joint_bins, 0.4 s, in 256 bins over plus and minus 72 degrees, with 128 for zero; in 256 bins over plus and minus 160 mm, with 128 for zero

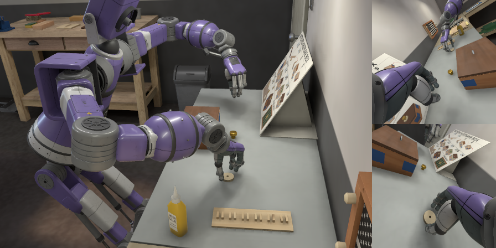R joints 117 61 -101 110 94 -41 -15, 491 -158 886, 0 1 -100, 51 86 1, 45, tips 15 17 125, 23 77 125, 6 77 125, -10 40 66. L joints 127 78 -101 110 119 -47 -40, 477 239 973, 8 -15 -99, -49 85 -17, 14, tips 15 -32 125, 24 -61 125, 7 -61 125, -10 -40 66. Torso joints 395. Base. Camera 587 -1032 1507, -21 86 -46, 98 21 -6

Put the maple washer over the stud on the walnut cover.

125 127 127 127 126 130 128 121 128 128 128 128 128 128 128 128 128 128 128 128 128 128 128 128 128 128 128 37 128 128 128 128 128 128 128 128 128 128 128 128 128 128 128 128
